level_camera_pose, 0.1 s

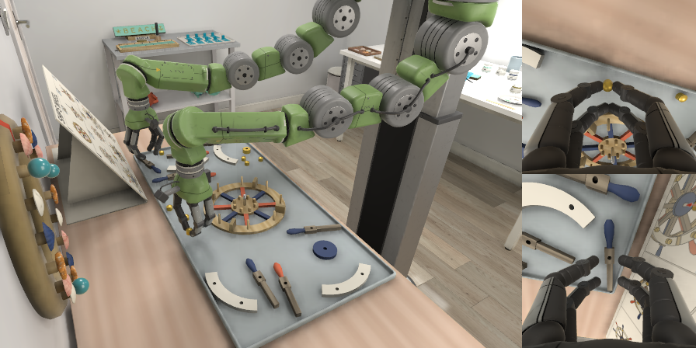R -348 574 1022, 0 100 0, -71 -1 -71, 27, tips 18 -21 147, 18 21 146, -18 21 146, -18 -21 146. L -142 578 678, 0 100 0, -70 0 71, 10, tips 18 11 147, 18 -16 147, -18 -6 146, -18 6 146. Base. Camera 630, 1 54 84, 100 -3 0
R413644505500600500429499429027t500500500i500500500m500500500r500500500 L464645420500600500430500571010t500500500i500500500m500500500r500500500 B500500500

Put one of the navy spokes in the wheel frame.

L471645416500600500430500571000t500488494i500518492m500514493r500486493
